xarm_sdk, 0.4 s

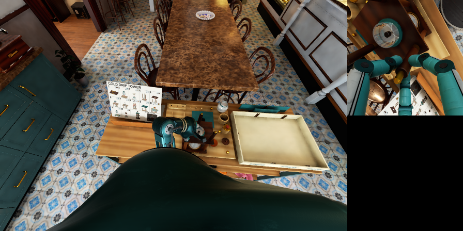R 349 -143 322, 16 -26 -95, -10 96 -28, 14, tips 0 -14 151, 13 8 151, -14 8 151. Base. Head -11 59. Camera 97 -13 934, 51 -10 -85, -19 -98 0
arm.set_servo_cartesian([349.2, -143.4, 322.5, -163.8, 7.4, -171.6])
arm.set_gripper_position(78)
arm.move_thumb(0.0, -14.1, 150.7)
arm.move_index(13.2, 7.6, 151.4)
arm.move_middle(-13.8, 8.0, 151.3)
base.move(0.0, 0.0, 0.0)
head.move(-10.9, 58.6)

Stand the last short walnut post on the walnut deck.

arm.set_servo_cartesian([349.4, -143.6, 312.3, -163.7, 7.5, -171.6])
arm.set_gripper_position(117)
arm.move_thumb(0.0, 10.3, 135.2)
arm.move_index(-20.8, -9.4, 124.4)
arm.move_middle(20.1, -11.0, 121.4)
base.move(0.1, 0.0, 0.0)
